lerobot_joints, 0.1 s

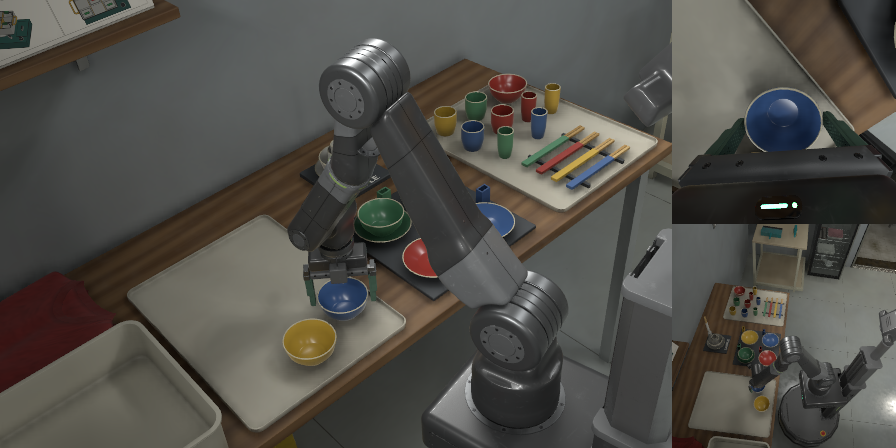R joints -4 42 106 0 32 54, 466 -33 48, 0 0 -100, -76 -64 0, 110. Torso joints 470. Base. Camera -329 764 1155, 54 -55 -63, -77 -63 -11
{"j1.pos": -4.5, "j2.pos": 42.0, "j3.pos": 105.6, "j4.pos": 0.3, "j5.pos": 32.4, "j6.pos": 54.1, "grip.pos": 100, "t1.pos": 469.6, "forward.pos": 0.0, "left.pos": 0.0, "turn_left.pos": 0.0}

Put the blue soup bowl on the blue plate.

{"j1.pos": -4.4, "j2.pos": 41.9, "j3.pos": 105.5, "j4.pos": 0.3, "j5.pos": 32.5, "j6.pos": 54.1, "grip.pos": 84, "t1.pos": 469.6, "forward.pos": 0.0, "left.pos": 0.0, "turn_left.pos": 0.0}
